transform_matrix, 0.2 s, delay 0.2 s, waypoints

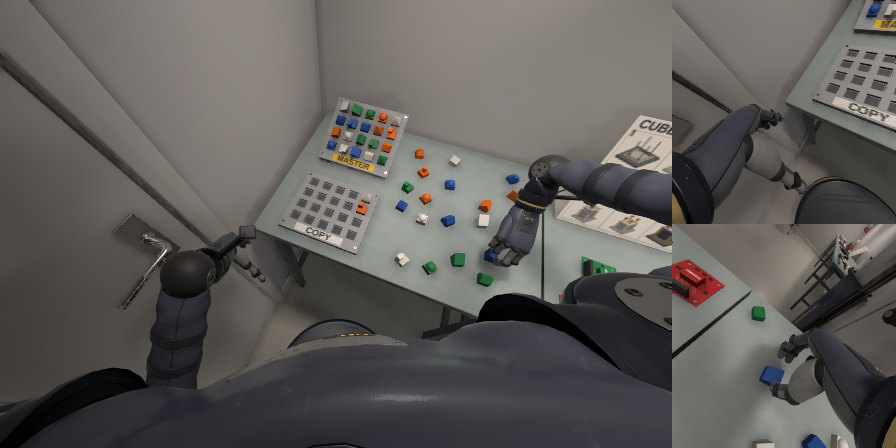R 280 -485 56, 0 0 -100, -87 50 0, 38, tips 15 20 124, 24 74 125, 6 74 125, -10 40 66, -22 40 59. L 355 154 93, -5 -32 -94, -91 -37 17, 96, tips 15 12 123, 21 -106 124, 4 -106 125, -13 -107 122, -28 -104 102. Base. Camera 114 -11 653, 47 -8 -88, -17 -99 0
right matrix: -0.498 -0.867 -0.002 0.280 -0.867 0.498 0.002 -0.485 -0.001 0.003 -1.000 0.056; gripper: 0.038; thumb: 0.015 0.020 0.124; index: 0.024 0.074 0.125; middle: 0.006 0.074 0.125; ring: -0.010 0.040 0.066; little: -0.022 0.040 0.059
left matrix: 0.401 -0.915 -0.047 0.355 -0.872 -0.366 -0.324 0.154 0.279 0.171 -0.945 0.093; gripper: 0.096; thumb: 0.015 0.012 0.123; index: 0.021 -0.106 0.124; middle: 0.004 -0.106 0.125; ring: -0.013 -0.107 0.122; little: -0.028 -0.104 0.102
base: 0.000 0.000 0.000

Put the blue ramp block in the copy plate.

right matrix: -0.500 -0.866 -0.004 0.281 -0.866 0.500 0.004 -0.484 -0.001 0.005 -1.000 0.027; gripper: 0.034; thumb: 0.015 0.023 0.124; index: 0.024 0.070 0.125; middle: 0.006 0.070 0.125; little: -0.022 0.039 0.058
left matrix: 0.402 -0.915 -0.047 0.355 -0.872 -0.366 -0.324 0.155 0.279 0.171 -0.945 0.093
base: -0.001 0.000 0.000
